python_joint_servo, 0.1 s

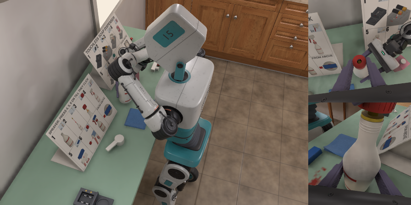R joints 82 47 -108 85 -33 64 -102, 409 -103 55, -34 75 -57, 91 41 0, 74. L joints 128 -13 -104 99 -90 76 114, 410 -120 219, 58 2 -81, 4 -100 1, 36. Torso joints 402. Base. Camera -166 994 1457, 22 -61 -76, -93 -37 3
right.servo_j([1.426, 0.819, -1.880, 1.480, -0.568, 1.123, -1.789])
right.gripper.move(0.074)
left.servo_j([2.229, -0.226, -1.817, 1.733, -1.573, 1.330, 1.988])
left.gripper.move(0.036)
torso.move(0.402)
base.move(0.000, 0.000, 0.000)

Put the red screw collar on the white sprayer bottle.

right.gripper.move(0.064)
left.servo_j([2.191, -0.234, -1.806, 1.727, -1.607, 1.362, 1.995])
left.gripper.move(0.026)
